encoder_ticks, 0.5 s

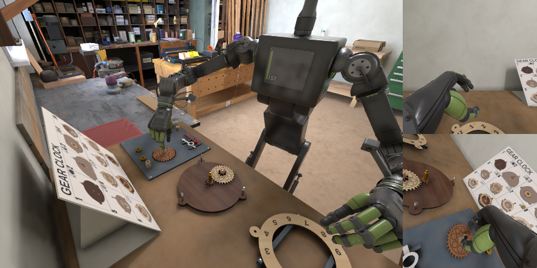R joints 42 53 -43 101 60 -63 8, 524 -252 924, 1 1 -100, 89 45 1, 22, tips 15 21 125, 15 73 126, 7 43 74, -10 40 66, -22 39 59. L joints 7 39 5 105 63 -30 15, 564 307 1022, 60 -55 -58, -78 -24 -58, 45, tips 15 -17 124, 24 -77 125, 7 -77 125, -10 -40 66, -21 -39 60. Torso joints 460. Base. Camera 886 252 1362, -63 -55 -54, -67 75 2
2524,2651,1561,3201,2727,1337,2144,22,15,21,125,15,73,126,7,43,74,-10,40,66,-22,39,59,2125,2491,2100,3245,2766,1706,2215,45,15,-17,124,24,-77,125,7,-77,125,-10,-40,66,-21,-39,60,460,0,0,2048

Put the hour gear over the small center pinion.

2512,2657,1563,3174,2740,1361,2112,22,15,21,125,15,72,126,7,43,75,-10,40,66,-21,39,59,2125,2490,2100,3245,2765,1705,2215,44,15,-18,124,24,-77,125,6,-77,125,-10,-40,66,-22,-39,60,460,0,0,2048
